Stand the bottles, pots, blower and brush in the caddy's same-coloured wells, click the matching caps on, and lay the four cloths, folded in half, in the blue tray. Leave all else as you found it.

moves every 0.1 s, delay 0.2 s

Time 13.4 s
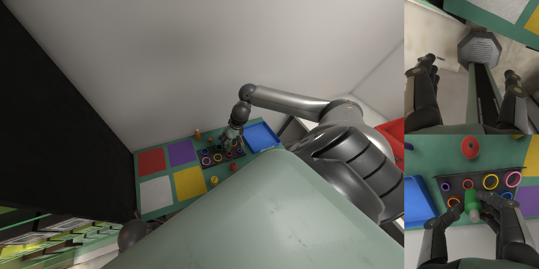C555 R533666355495600499405495469029t500479644i523516645m500525647r477516645e600582324 L451675251500600500584500555126t500576645i523426647m500426647r477426647e419626168

R484510512e489499509
R491514506e495499504
R496514503e499499501
R498510501e502499500
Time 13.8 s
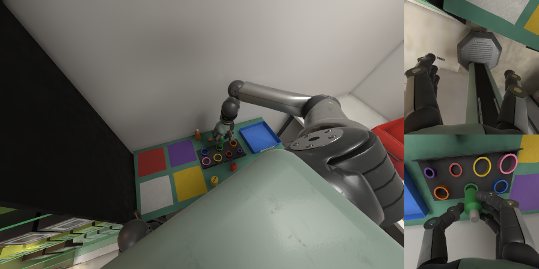C555 R525669362495600499405495469029t500479644i523516645m500525647r477516645e591584332 L451675250500600500584500555126t500576645i523426647m500426647r477426647e419626168

R499505500
L498500501
hold
R499500500
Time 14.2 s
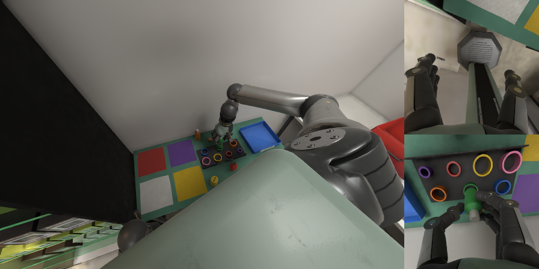C555 R524673362495600499405495469029t500479644i523515645m500525647r477515645e590584332 L451675250500600500584500555126t500576645i523426647m500426647r477426647e419626168

R499501500500500501500
R499503500
R500504499499500501500e505493499
R499506499499500502500e505492500
